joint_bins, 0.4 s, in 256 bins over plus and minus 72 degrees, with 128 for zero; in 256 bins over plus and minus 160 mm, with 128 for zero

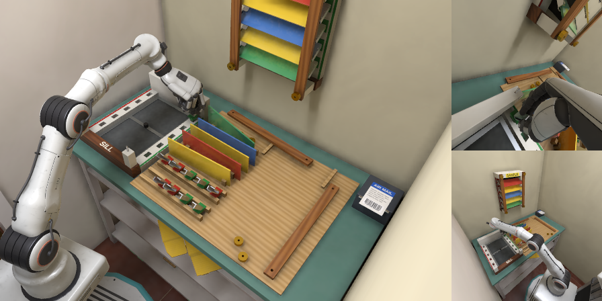R joints -3 40 59 -63 90 62, 787 -80 99, 4 3 -100, 21 -98 -3, 10, tips 21 51 176, 32 79 176, 9 86 178, -14 61 80, -31 59 72. Torso joints 347. Base. Camera -186 -677 1034, 64 28 -72, 42 -91 2

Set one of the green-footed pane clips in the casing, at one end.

128 128 130 128 126 130 0 128 128 128 128 128 128 128 128 128 128 128 128 128 128 128 128 128 128 128
